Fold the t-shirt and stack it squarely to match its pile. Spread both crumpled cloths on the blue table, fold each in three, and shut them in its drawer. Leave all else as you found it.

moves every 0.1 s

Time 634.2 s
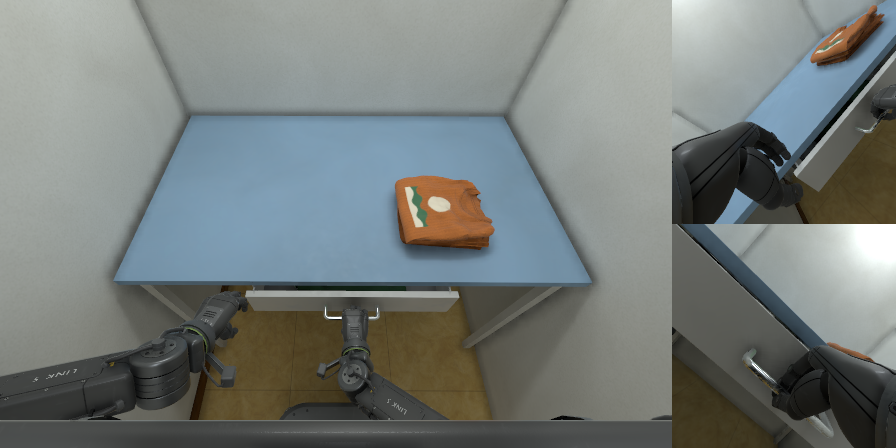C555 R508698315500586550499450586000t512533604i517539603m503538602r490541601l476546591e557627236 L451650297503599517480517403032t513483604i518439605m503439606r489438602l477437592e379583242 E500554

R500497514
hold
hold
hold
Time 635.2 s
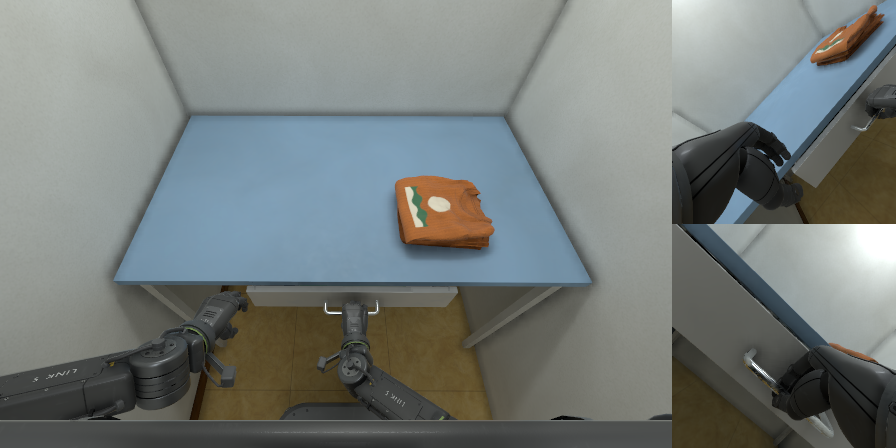C555 R508698318500587550500450587000t512533604i517539603m503538602r490541601l476546591e556627238 L451650297503599517480517403032t513483604i518439605m503439606r489438602l477437592e379583242 E500554

R501497511
R501497511
R501497511
R501497510
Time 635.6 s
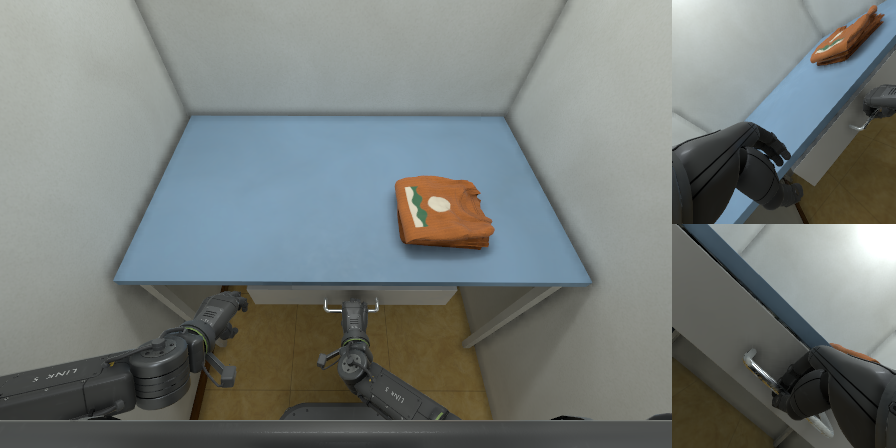C555 R508698319500587550499450587000t512533604i517539603m503538602r490541601l476546591e556627239 L451650297503599517480517403032t513483604i518439605m503439606r489438602l477437592e378583242 E500554

R501497510
hold
R501497509
R501497509
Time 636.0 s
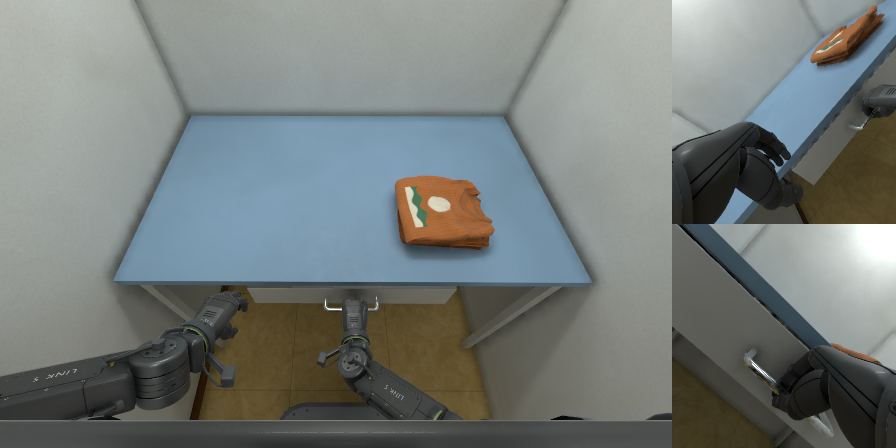C555 R508698320500587550499450587000t512533604i517539603m503538602r490541601l476546591e556627239 L451650297503599517480517403032t513483604i518439605m503439606r489438602l477437592e378583242 E500554

hold
R501497509
hold
R501497509
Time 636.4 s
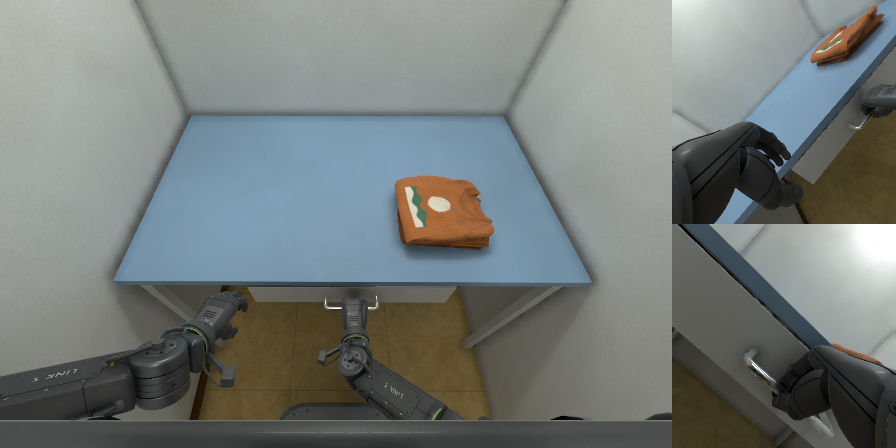C555 R508698321500587550499450587000t512533604i517539603m503538602r490541601l476546591e555627240 L451650297503599517480517403032t513483604i518439605m503439606r489438602l477437592e378583242 E500554

R501497509
hold
R501497509
hold
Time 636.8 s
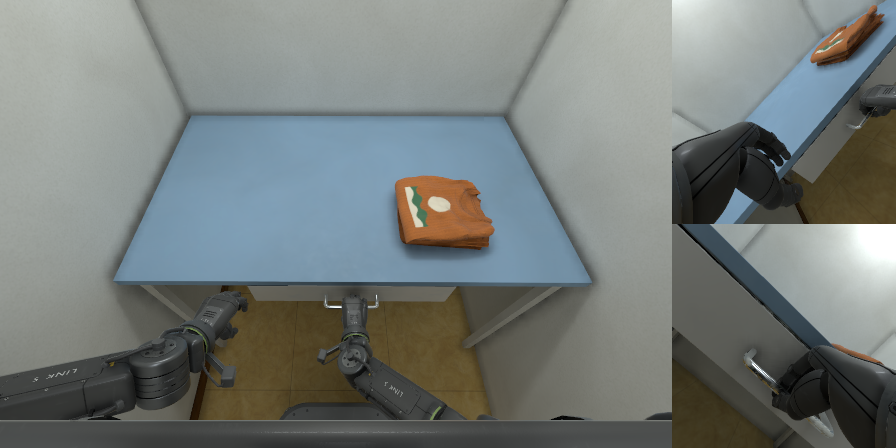C555 R508698322500586550499450586000t512533604i517539603m503538602r490541601l476546591e555627240 L451650297503599517480517403032t513483604i518439605m503439606r489438602l477437592e379583242 E500554

R501497508
R501497508
R501497509
Rm501498499
R501497510
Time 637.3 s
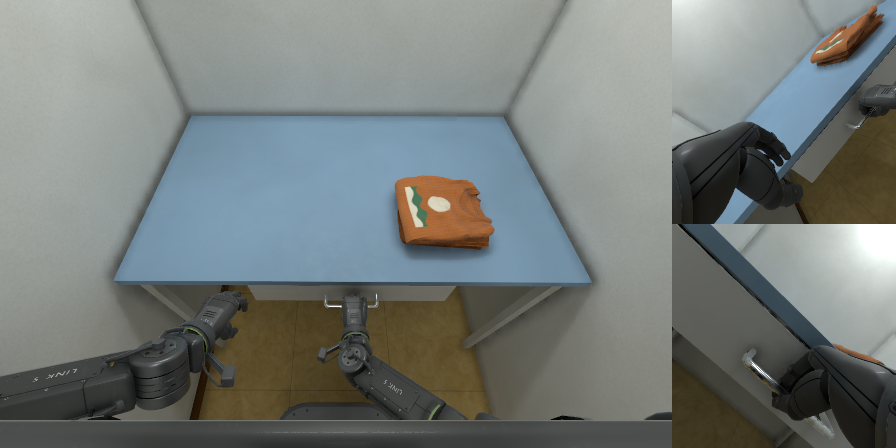C555 R508698322500587550499450587000t511533604i517538602m503538602r490541600l477546591e555627241 L451650297503599517480517403032t513483604i518439605m503439606r489438602l477437592e379583242 E500554

hold
R501497510
R501500500
hold
hold
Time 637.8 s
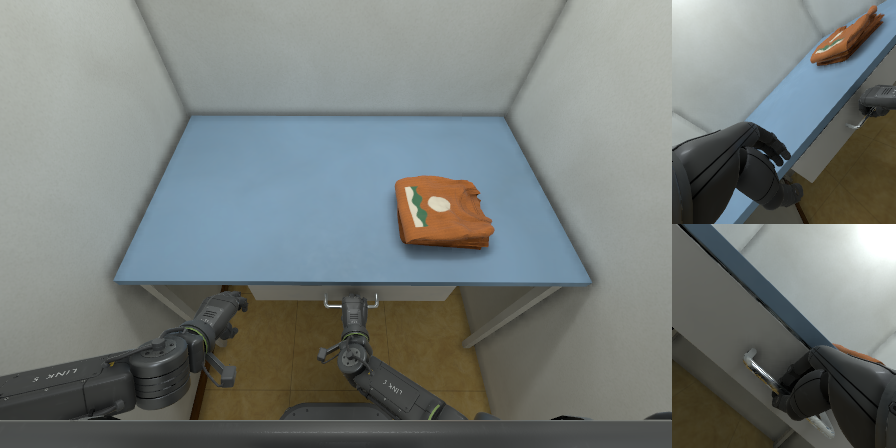C555 R508698322500586550500450586000t511533604i517538602m504538602r490541600l477545591e555627241 L451650297503599517480517403032t513483604i518439605m503439606r489438602l477437592e379583242 E500555

hold
R501499502m500497498
Rt503518492i499495497m500498499l500499500
R501498501t500501500i500499500m500499500l500499500
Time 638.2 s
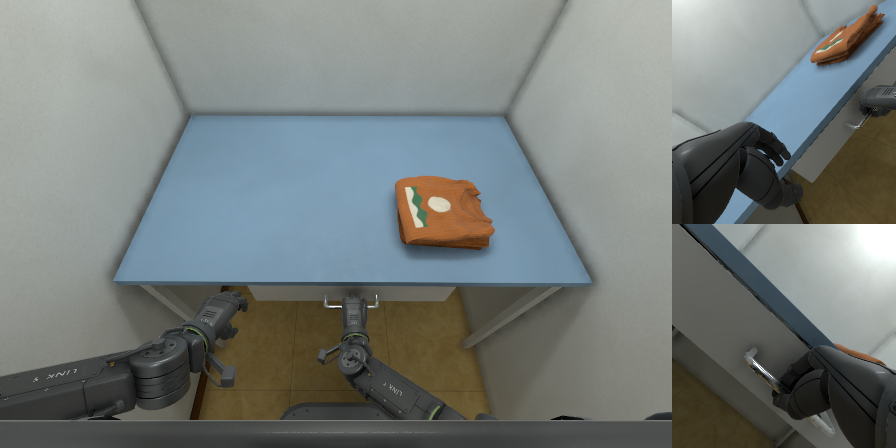C555 R508699321500586550500450586000t511535603i517539603m503539602r490541600l476546591e555627241 L451650296503599517480517403032t513483604i518439605m503439606r489438602l477437592e379583242 E500554

R501497500t500499500i500501500m500501500r500501500l500501500
R501497499t500499500m500502500r500502500l500502500
R501498497t500500499i500502500m500503500r500503500l500503500
R501498496t500499499i500503500m500504500r500504500l500503500
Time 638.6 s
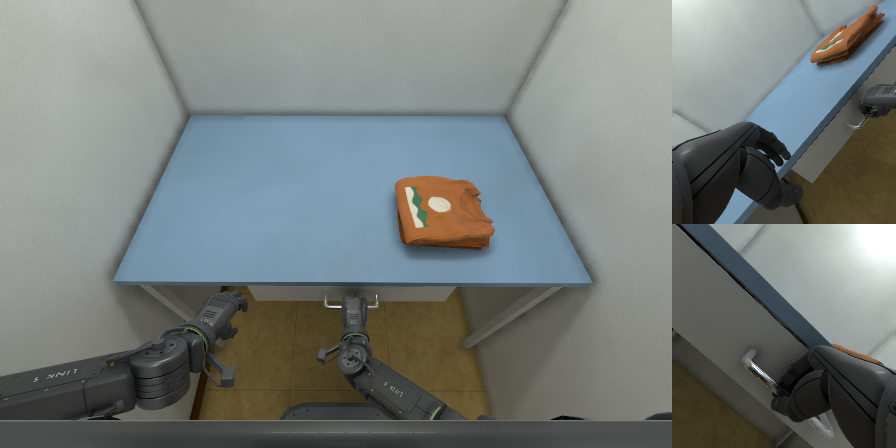C555 R508698321500586550500450586000t511530604i517541603m504540602r490542600l477548591e555627240 L451650296503599517480517403032t513483604i518439605m503439606r489438602l477437592e379583242 E500554

Rt501493499i501510501m500511501r500510501l499508500
Rt501486500i501516502m500516502r500514501l500512500
Rt501489501i500514502m500515502l500510500
Rt501494501i500510502r499509501l501507500
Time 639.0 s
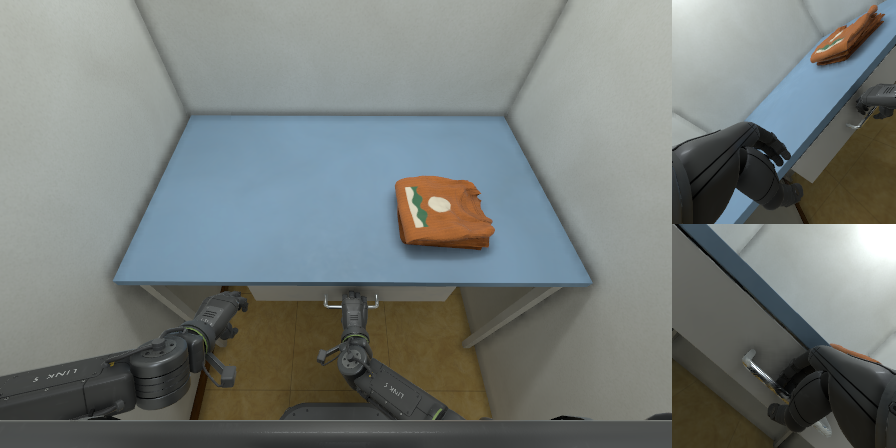C555 R508697321500587550500450587022t512520604i518555605m503555604r490555601l476559592e556627239 L451650296503599517480517403032t513483604i518439605m503439606r489438602l477437592e379583242 E500554

Rm500504501
Ri500502500m500502501
Rm500502501
Rm500503501
R501498499
R501496497
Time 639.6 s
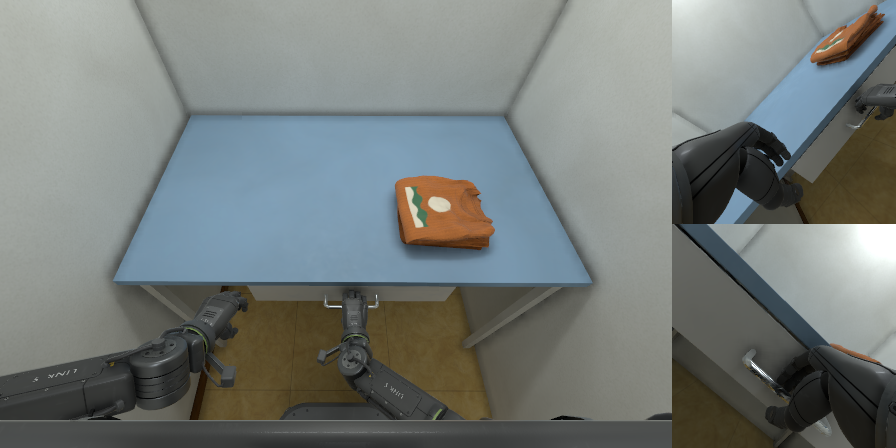C555 R508697320500587550500450587027t513519604i518559605m503558605r489560602l477562592e556627239 L451650296503599517480517403032t513483604i518439605m503439606r489438602l477437592e379583242 E500554

R501493495
R501490493m500503500
R501487492m500500499
R501485491m500499500
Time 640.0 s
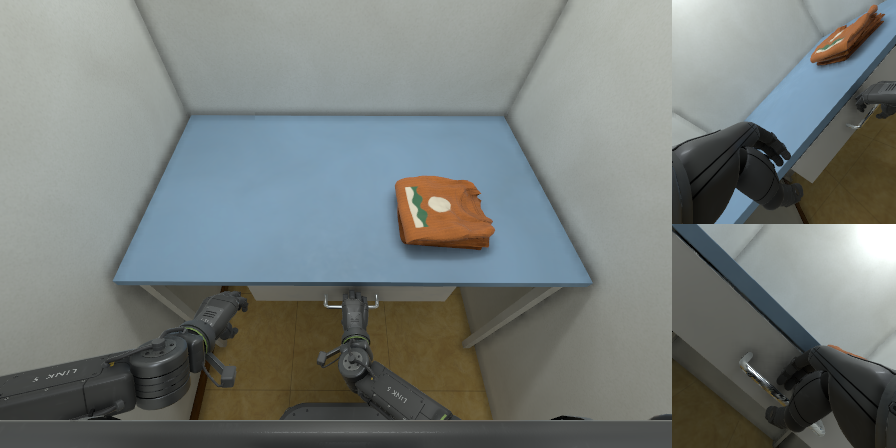C555 R508695319500587550500450587029t513519604i518559605m503561605r489560602l477562592e557627236 L451650296503599517480517403032t513483604i518439605m503439606r489438602l477437592e379583242 E500554

R501484491
R501484490m500499500
R501485491
R500488492
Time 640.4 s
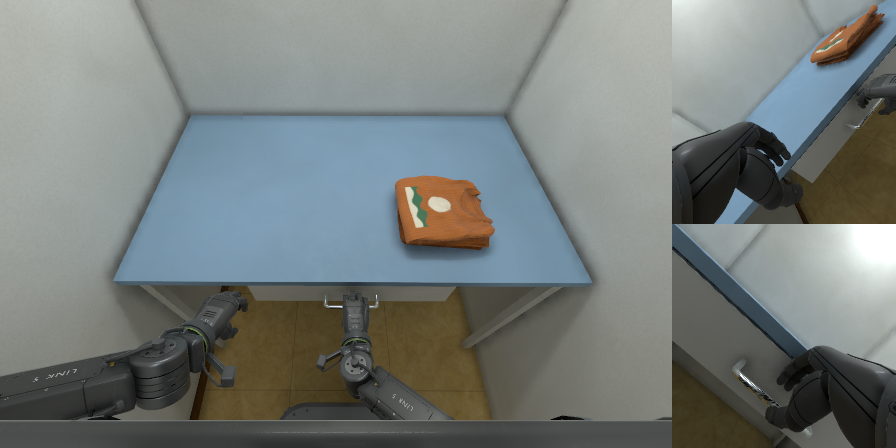C555 R508690316500587550500450587028t513519604i518559605m503560605r489560602l477562592e560627232 L451650296503599517480517403032t513483604i518439605m503439606r489438602l477437592e379583242 E500554

R500491495
hold
hold
R501499499
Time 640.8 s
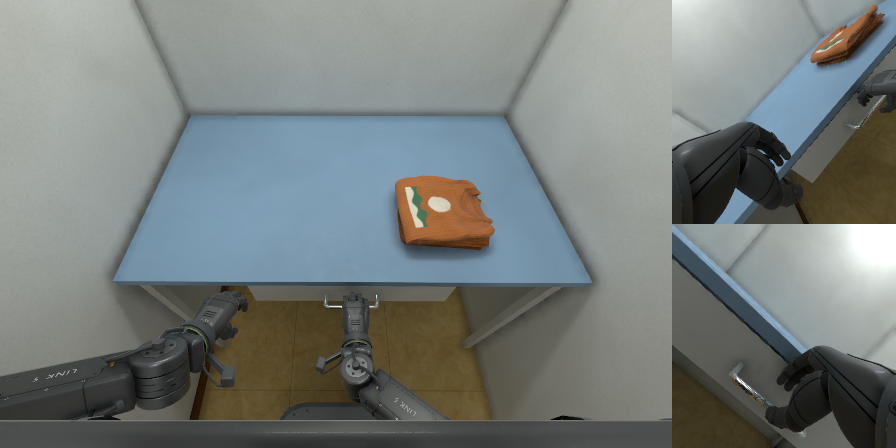C555 R508688315500587550500450587028t513519604i518559605m503560605r489560602l477562592e561627230 L451650296503599517480517403032t513483604i518439605m503439606r489438602l477437592e379583242 E500554

hold
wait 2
R501495497499500500500t500498500i500503500m500502500r500503500l500502500 Lt500502500i500497500m500498500r500497500l500497500
R502490494t500492500i500508500m500508500r500508500l500506500 L502499499t500508500i500492500m500492500r500492500l500494500
R503483490497499500500t500487500i500514500m500513500r500512500l500513500 L503499499t500513500i500487500m500487500r500488500l500487499
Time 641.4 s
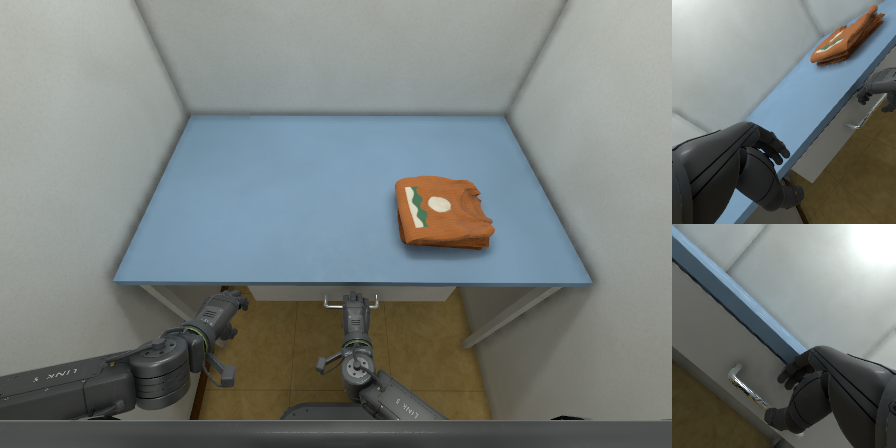C555 R509686314500587549500451587037t513515605i518564605m503564605r489565602l477566592e561627229 L451650296503599517480517403040t513487604i518434605m503434606r489434602l477433592e379583242 E500554

R505477486497499500500t500483500i500517500m500516500r500514501l500514499 L504499498t500517500i500483500m500484500r500484500l500485497
R507471484496500500500t500482500i500518500m500518500r500517500l500513497 L505499498t500517501i500482500m500482500r500483500l500485495
R510467482495500500500t500482499i500516499m500518500r500516500l500511496 L506499498t500516499m500484500r500486500l500488495
R512465482494500500500l500508496 L506499498i500493499m500489499
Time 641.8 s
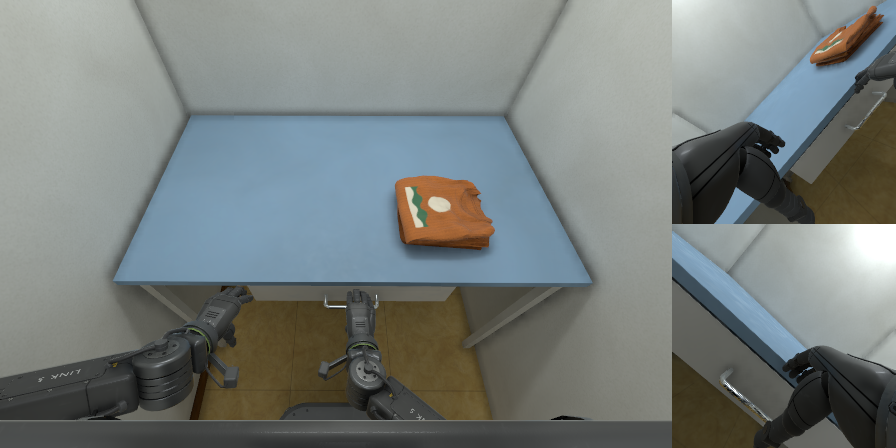C555 R511677309500589545499455589080t512493604i518586605m503586606r489584603l477581589e565625223 L452650296503599517480517403081t512507604i518414605m503413606r489414603l477414587e379584242 E500554

R513464483494499500500i500505499r500507499 L506499498i500496498r500494499
R515464484493498500500r500504499l499506497e525491488 L506499498l500499499
R518465486492497500500e529491493 L507499498
R521465487491496500500e533490498 L508499498i500497499r500499500
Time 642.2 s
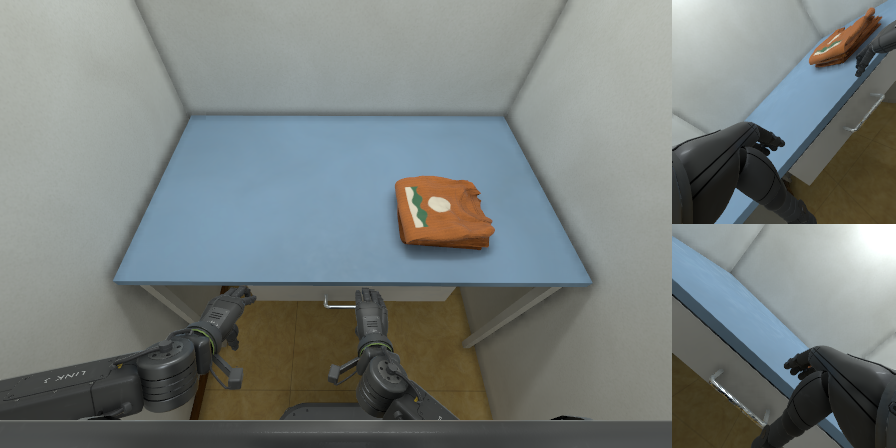C555 R515667304499592538498462592081t513490603i518589604m503589605r489589602l477587586e573623218 L454650296503599517480517403081t512510603i518414605m503410605r489410602l477414587e380586242 E500554

R523466488491496499500e534489500 L508499498
R524467489491496499500 L508499498
R524470491492496499500 L507500498
R520476493493496500500 L506500498
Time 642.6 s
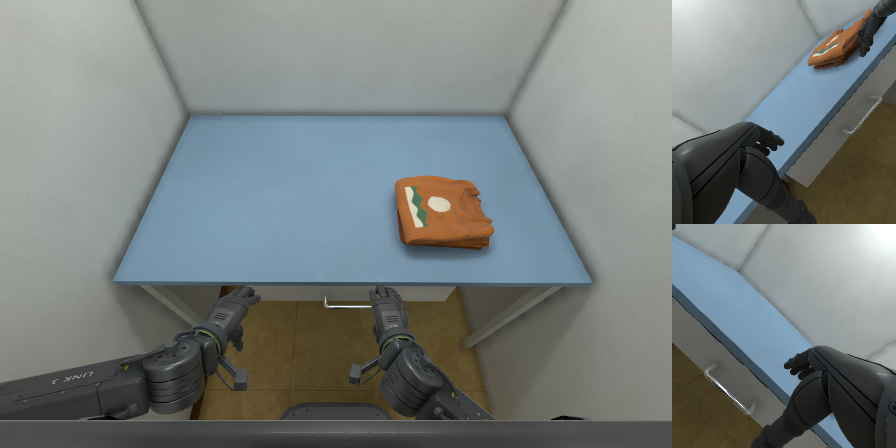C555 R523655300498596528493472596081t513490603i518589604m503589605r489590602l476588586e584619218 L456649295503599517480517403081t512510603i518412605m503410605r489410602l477415587e381588242 E500554

R516482495495497500500 L505500499
hold
R505495498
R502498499
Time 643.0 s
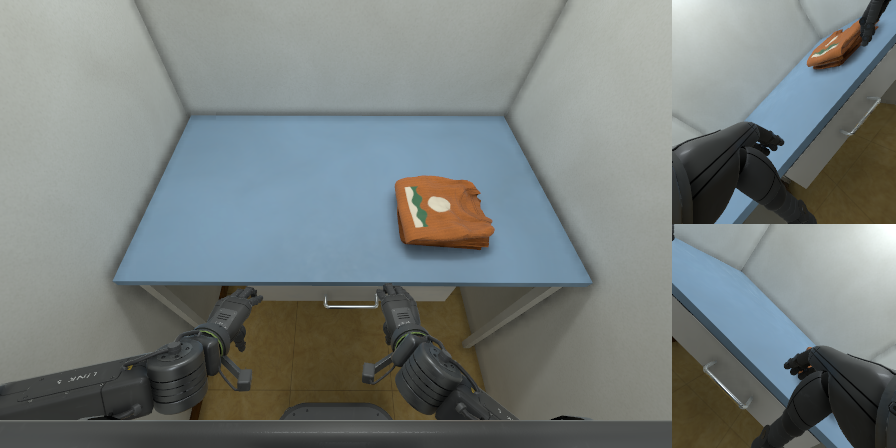C555 R526652299497597524491475596081t513490603i518589604m503589605r489590602l476588586e589617219 L457649295503599517480517403081t512510603i518412605m503410605r489410602l477415587e381589242 E500554

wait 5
L500499498
hold
hold
L500500499
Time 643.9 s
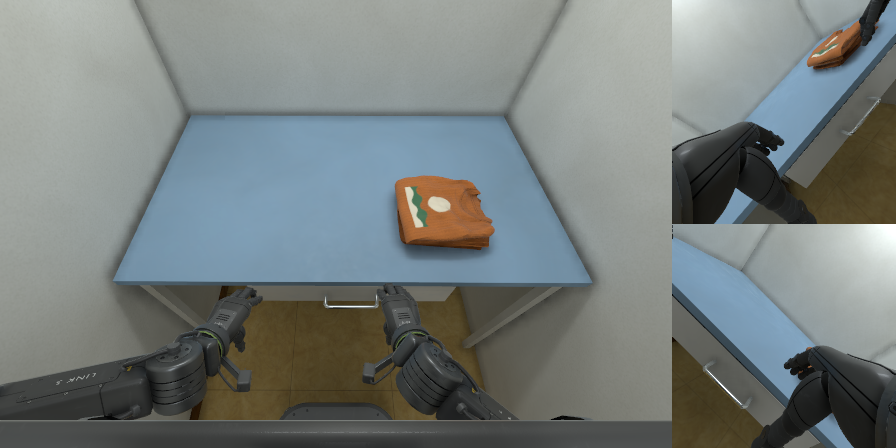C555 R526652299498597524491475596081t513490603i518589604m503589605r489590602l476588586e589617219 L457649295503599517480517403081t512510603i518412605m503410605r489410602l477415587e381589242 E500554

hold
hold
hold
hold
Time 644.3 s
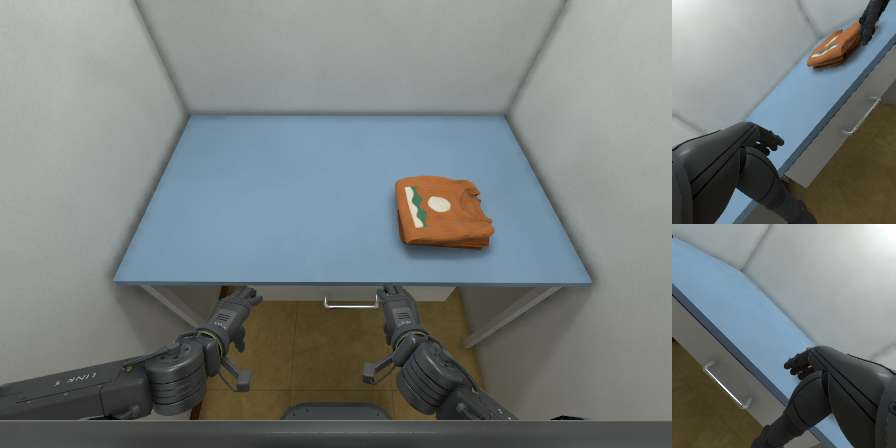C555 R526652299498597524491475596081t513490603i518589604m503589605r489590602l476588586e589617219 L457649295503599517480517403081t512510603i518412605m503410605r489410602l477415587e381589242 E500554

hold
hold
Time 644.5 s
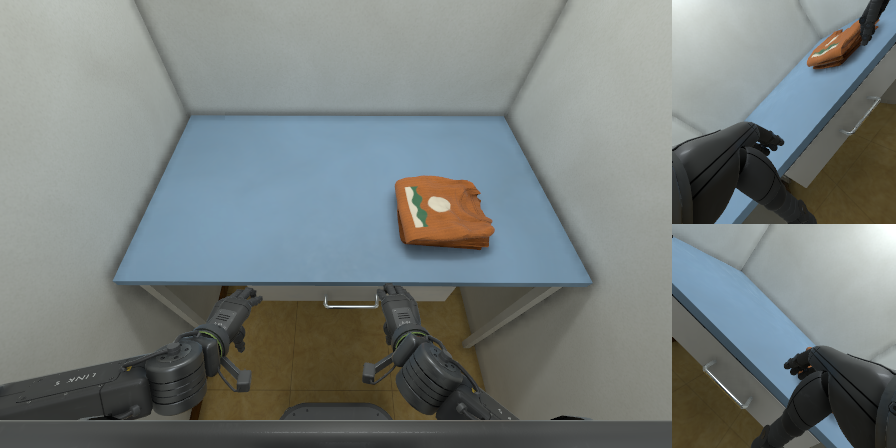C555 R526652299498597524491475596081t513490603i518589604m503589605r489590602l476588586e589617219 L457649295503599517480517403081t512510603i518412605m503410605r489410602l477415587e381589242 E500554

hold
hold
hold
hold
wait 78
done
